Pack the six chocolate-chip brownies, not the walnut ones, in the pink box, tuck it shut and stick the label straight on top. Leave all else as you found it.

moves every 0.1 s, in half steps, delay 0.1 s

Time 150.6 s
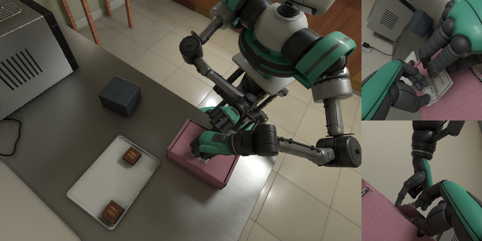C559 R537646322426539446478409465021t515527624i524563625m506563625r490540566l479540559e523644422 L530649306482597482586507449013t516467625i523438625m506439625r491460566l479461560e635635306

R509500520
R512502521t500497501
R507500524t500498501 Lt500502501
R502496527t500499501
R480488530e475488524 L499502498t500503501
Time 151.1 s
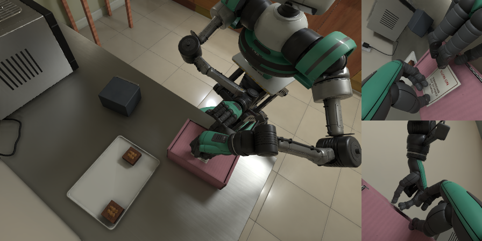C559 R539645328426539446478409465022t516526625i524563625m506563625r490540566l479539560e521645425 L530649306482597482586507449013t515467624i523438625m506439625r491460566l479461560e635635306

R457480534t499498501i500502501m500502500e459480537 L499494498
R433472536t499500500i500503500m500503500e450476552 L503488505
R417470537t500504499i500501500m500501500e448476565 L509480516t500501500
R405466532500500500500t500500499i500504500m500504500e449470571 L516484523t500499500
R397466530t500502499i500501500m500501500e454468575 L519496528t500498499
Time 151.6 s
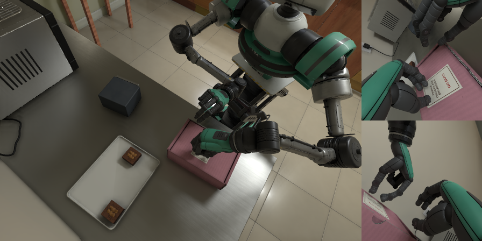C559 R522639336426540446478409464023t515527625i524565625m506565625r490540566l479539560e510639439 L532646308482597482586507449016t515470625i523438625m506439625r491460566l479461560e636634305

R398468527t500496500i500506500m500506500e462468573 L515512526
R404470526t500499500i500502500m500502500e470470568 L508520514
R424476521t500494500i500506500m500505500e480476553 L503518505
R451486512t500498500i500502500m500502500
R478492506t500495500i500505500m500505500 L501494502
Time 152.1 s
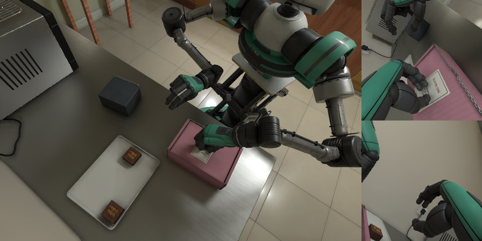C559 R501632342426540446478409464034t515522624i524572625m506571626r490540566l479539560e503633454 L534649312482597482586507449014t515468624i523438625m506439625r491460566l479461560e639634306

R492496502t500498500i500503500m500503500 L501484502
Rt500495500i500505500m500505500 L507480512
Rt500497500 L515486526
Rt501495500i500504500m500504500 L518498531
Rt501497500m500503500 L515512526
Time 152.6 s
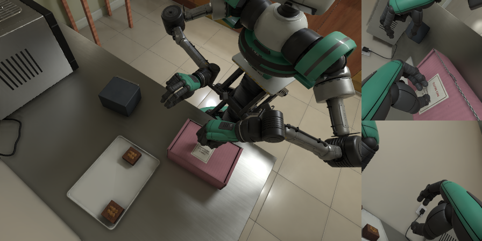C559 R500632343426539446478409464045t515518624i524577625m506577626r490540566l479539560e502632455 L536647316482597482586507449014t515468624i523438625m506439625r491460566l479461560e641633306

Rt500495500i500504500m500504500 L509518516
Rt500497500m500504500 L506518506
Rt500495500i500504500m500504500 L501506502
Rt500496500m500504500 L500492500t500501500i500499500m500499500
Rt500495500i500504500m500504500 L502476496t500507500i500494500m500493500
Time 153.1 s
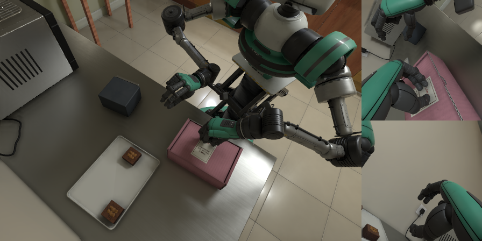C559 R500632343426540446478409464056t515512624i524582625m506583626r490540566l479539560e502632455 L537649318482597483586507449014t515468624i523438625m506439625r491460566l479461560e643634306

R500500500t500495500m500504500 L511460491t500512500i500488500m500488500
Rt500495500i500505500m500504500 L527452475t500512500m500488500
Rt500495500m500503500 L549450457
Rt500496500i500505500m500504500 L565450441
Rt500493500i500507500m500507500 L575452433
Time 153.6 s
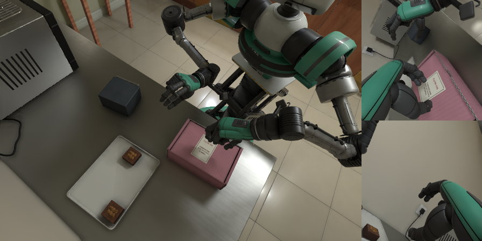C559 R500632343426540446478409464069t515505624i524588625m506588626r490540566l479539560e502632455 L546638310482597482586507449039t515480624i523426625m506426625r491460566l479461560e650627305

L576454432
L575456433
L561462446
L542474462
L523486480
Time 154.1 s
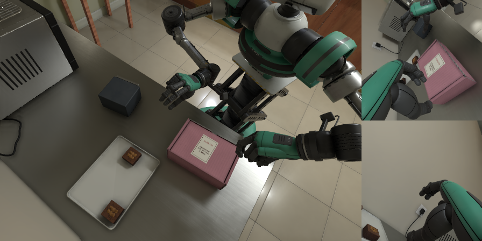C559 R500632343426539446478409464080t515499624i524594626m506594626r490540566l479539560e503632455 L563628295481597483586507449040t515481624i523426625m506425625r491460566l479461560e663617308

hold
L502500499
hold
hold
hold
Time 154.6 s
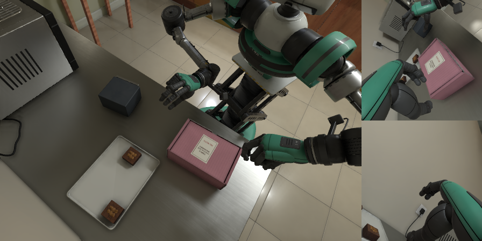C559 R500632343426540446478409464080t515499624i524594626m506594626r490540566l479539560e502632455 L564627294482597483586507449040t515481624i523426625m506425625r491460566l479461560e664616308

hold
hold
R501498502
hold
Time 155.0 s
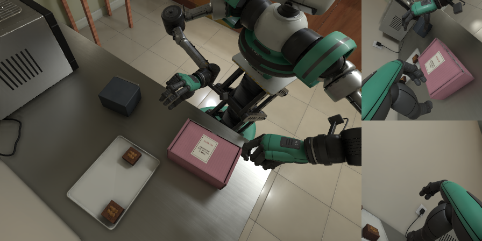C559 R500632343426540446478409464080t515499624i524594626m506594626r490540566l479539560e503632455 L564627294482597483586507449040t515481624i523426625m506425625r491460566l479461560e664616308

hold
R500500500
done
